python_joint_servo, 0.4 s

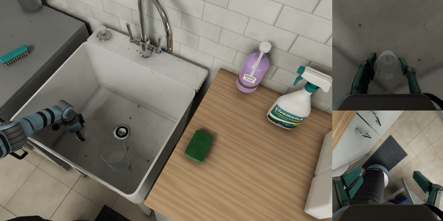R joints 69 1 47 1 -116 -1, 551 -211 947, 0 0 -100, 0 -100 0, 120. L joints 3 45 38 55 -58 -33, 212 571 597, 0 0 -100, 14 -99 0, 57. Torso joints 308. Camera 470 -1 1709, 13 46 -88, 96 -28 0
right.servo_j([1.203, 0.020, 0.814, 0.016, -2.017, -0.011])
right.gripper.move(0.120)
left.servo_j([0.059, 0.784, 0.660, 0.968, -1.018, -0.567])
left.gripper.move(0.057)
torso.move(0.308)

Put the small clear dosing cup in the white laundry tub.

right.servo_j([1.203, 0.021, 0.813, 0.017, -2.016, -0.012])
left.servo_j([0.066, 0.782, 0.652, 0.962, -1.019, -0.569])
left.gripper.move(0.053)
